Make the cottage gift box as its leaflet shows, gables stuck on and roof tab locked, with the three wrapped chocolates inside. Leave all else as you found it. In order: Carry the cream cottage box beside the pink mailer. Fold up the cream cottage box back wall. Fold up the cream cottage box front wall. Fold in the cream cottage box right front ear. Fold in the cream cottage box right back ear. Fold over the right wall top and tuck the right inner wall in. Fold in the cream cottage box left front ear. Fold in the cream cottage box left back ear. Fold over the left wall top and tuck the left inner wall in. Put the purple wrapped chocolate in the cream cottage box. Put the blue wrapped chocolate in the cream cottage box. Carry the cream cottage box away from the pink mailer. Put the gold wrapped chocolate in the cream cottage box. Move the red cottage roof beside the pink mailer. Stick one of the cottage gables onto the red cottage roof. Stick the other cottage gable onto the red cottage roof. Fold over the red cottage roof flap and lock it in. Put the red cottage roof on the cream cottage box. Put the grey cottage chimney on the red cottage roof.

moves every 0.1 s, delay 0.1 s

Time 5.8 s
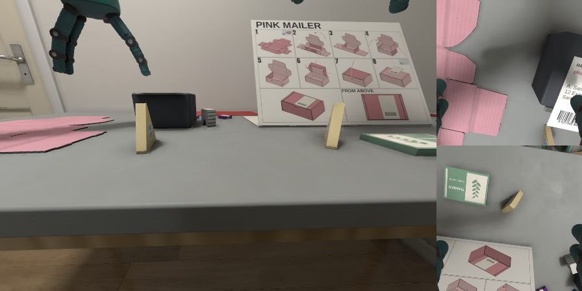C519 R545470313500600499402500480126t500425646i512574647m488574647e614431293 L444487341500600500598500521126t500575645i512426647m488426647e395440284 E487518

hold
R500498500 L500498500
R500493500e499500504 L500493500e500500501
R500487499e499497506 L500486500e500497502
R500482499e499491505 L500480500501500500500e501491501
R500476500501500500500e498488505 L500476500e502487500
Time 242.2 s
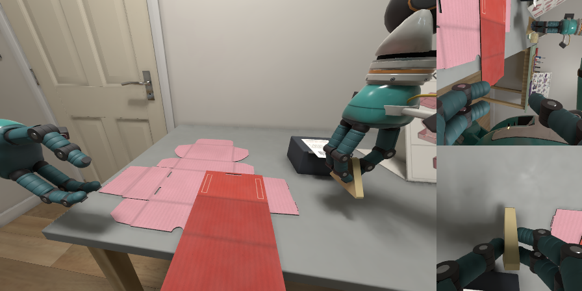C526 R560541310500600501400500498007t500488645i512513646m488511647e601469247 L451535299594531485530405495040t500529645i512472647m488471646e363508242 E528525

R452502514500504500500
R451503513500504501500
R452503513501504501500
R451503513501504500500
R451504514500503500500
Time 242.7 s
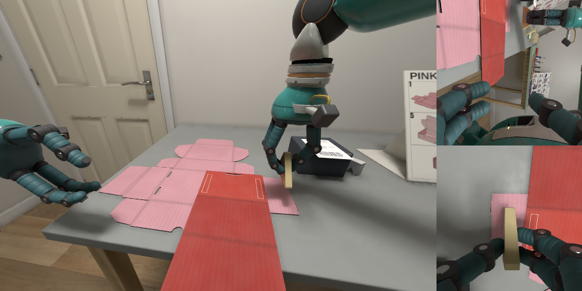C526 R533542318500600501400500505007t500488645i512513646m488511647e583471260 L451535299594531485530405495040t500529645i512472647m488471646e363508242 E528525

R452504514500503500500
R452503513500504500500
R452503513501504500500
R452503514501504500500
R451503514501504500500
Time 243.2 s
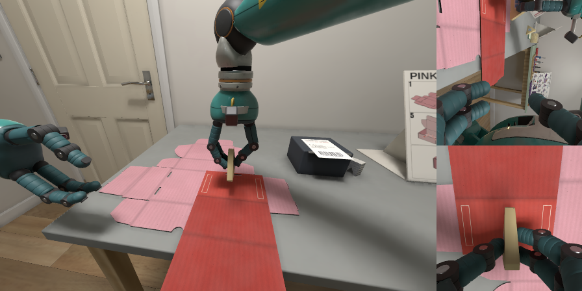C526 R507544326500600501401500512007t500488645i512513646m488511647e558474269 L451535299594531485530405495040t500529645i512472647m488471646e363508242 E528525

R454503512501503500500
R472502507501502500500t500513495i500490496m500485494
hold
hold
R502500501
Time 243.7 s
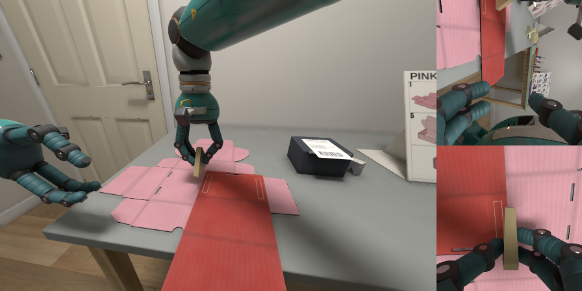C526 R491545330501600501401500516007t500488645i512513646m488510647e535476270 L451535299594531485530405495040t500529645i512472647m488471646e363508242 E528525

hold
R500501500
R504508499
R509514498
R509516497499499500500
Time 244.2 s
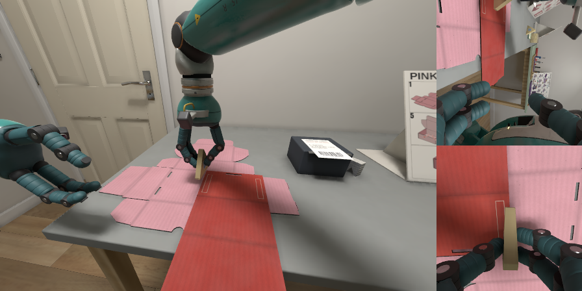C526 R493548330500600501401500516007t500488645i512513646m488510647e536476270 L451535299594531485530405495040t500529645i512472647m488471646e363508242 E528525

R506515498
R502513499
R500511500
R500509500
R501507500
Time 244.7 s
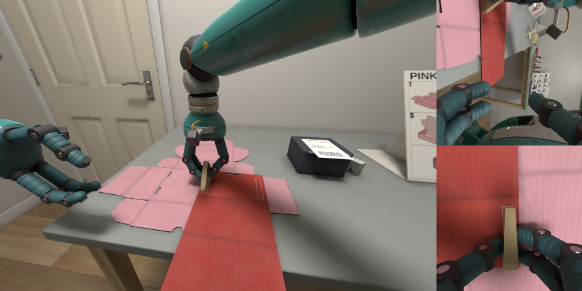C526 R495555329500600500401500515007t500488645i512513646m488510647e538481269 L451535299594531485530405495040t500529645i512472647m488471646e363508242 E528525

R500505500
hold
hold
Rt500507497i500495498m500493497
Rt500501500i500500501m500500501
Rt500499500i500502500m500502500
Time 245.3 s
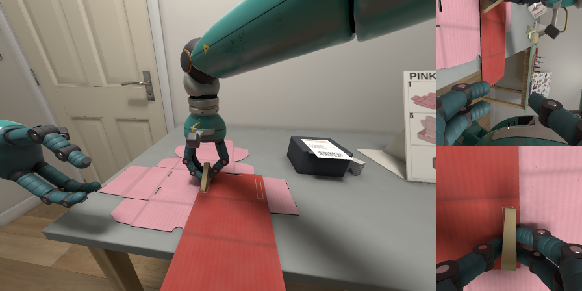C526 R495555329500600501401500515007t500487646i512513646m488510647e537481269 L451535299594531485530405495040t500529645i512472647m488471646e363508242 E528525

Rt500498500i500503500m500503500
R500501500t500497499i500504499m500503499
Rt500492500i500508500m500510500
Rt500490500i500509501m500511500
Ri500506501m500509500
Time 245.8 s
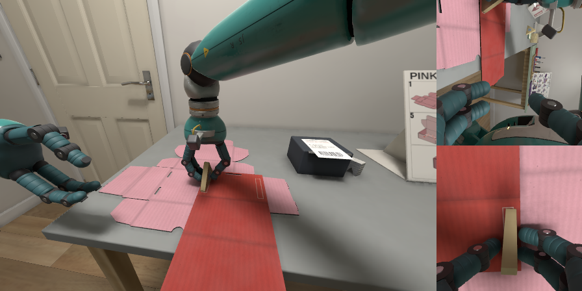C526 R495556329500600501401500515021t500481646i512519646m488517647e537482269 L451535299594531485530405495040t500529645i512472647m488471646e363508242 E528525

hold
hold
R500499500
R500498500
R500498500
hold
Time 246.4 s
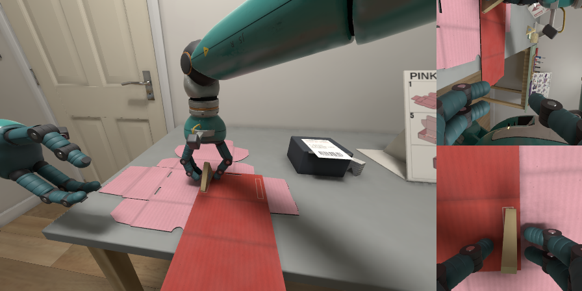C526 R495556329500600501401500515032t500475646i512523647m488524647e537482269 L451535299594531485530405495040t500529645i512472647m488471646e363508242 E528525

hold
E498500
E483500
E456500
E422500
E392500
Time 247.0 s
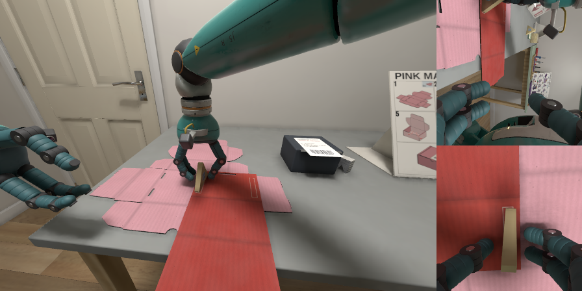C526 R489556328500600501400500509032t500475646i512523647m488524647e535481272 L446535296595531491531405497040t500529645i512472647m488471646e363508233 E525525

E371500
E365500
E372500
E394500
E427500
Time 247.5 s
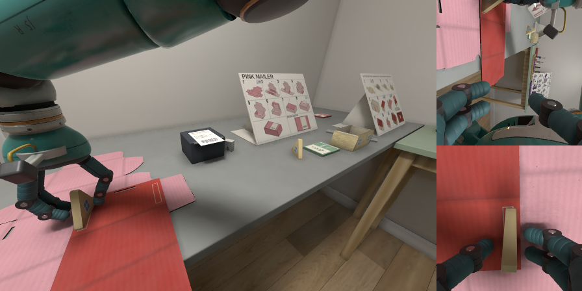C526 R433556302500600501416500447032t500475646i512523647m488524647e504481285 L419535250581531550526405516040t500529645i512472647m488471646e390508150 E487525

hold
hold
hold
hold
hold
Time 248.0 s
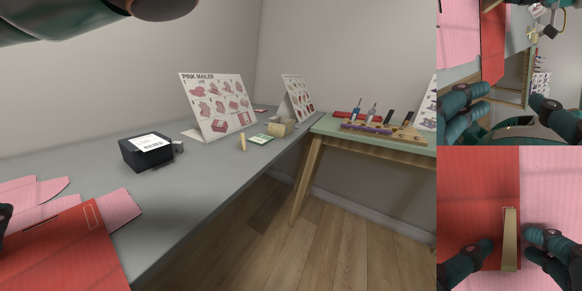C526 R417556282500600501432500427032t500475646i512523647m488524647e490481284 L417535229566531569521405522040t500529645i512472647m488471646e415508125 E473525

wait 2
R500492500t500496500i500505500m500504500
R500483500
R502476502
R505474505500501500500
R511476511500502500500
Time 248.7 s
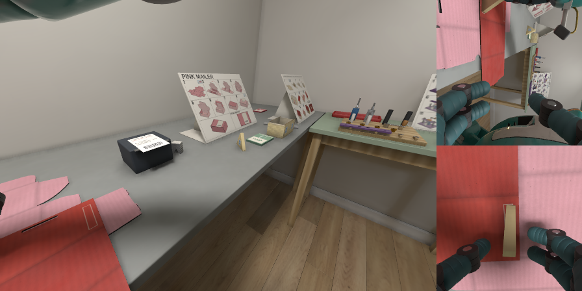C526 R418549283500600501432500427039t500471646i512528647m488527647e491478286 L417535229566531569521405522040t500529645i512472647m488471646e415508125 E473525

R519482518499503500500
R527490527499505500500
R533496533500506500500
R536500536500506500500
R537501537499506500500
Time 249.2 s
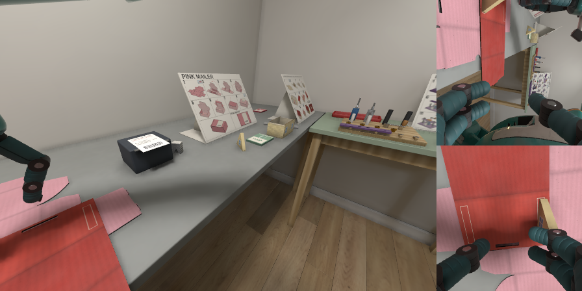C526 R430541294499600501427500432040t500471646i512528647m488528647e503472302 L417535229566531569521405522040t500529645i512472647m488471646e415508124 E473525

R537501537499506499500
R537501537500507499500
R538501537500507499500
R538501537500506500500
R537501537500506500500
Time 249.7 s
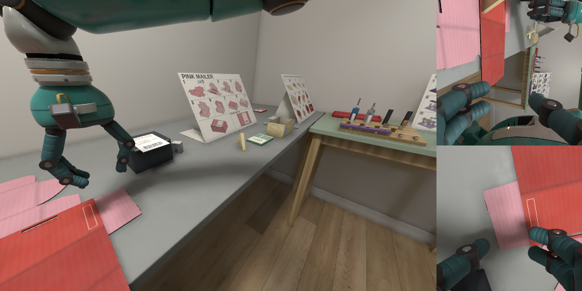C526 R450542314500600500419500442040t500471646i512528647m488528647e524471317 L417535229566531569521405522040t500529645i512472647m488471646e415508124 E473525

R537501537500507500500
R537500537500507500500
R537501537500506499500
R537501537500506499500
R538501537500507500500
